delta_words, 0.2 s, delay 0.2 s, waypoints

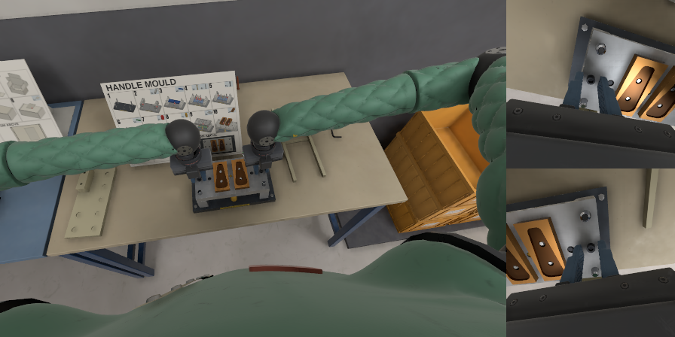R 27 696 397, -1 100 0, 97 1 23, 24. L -172 696 366, 0 100 -1, 98 0 19, 24. Base. Head -9 60. Camera 1654, 0 87 50, 100 0 0

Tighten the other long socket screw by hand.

R right 1 away 1 ccw 47 L away 1 ccw 47 B500500500 E504497
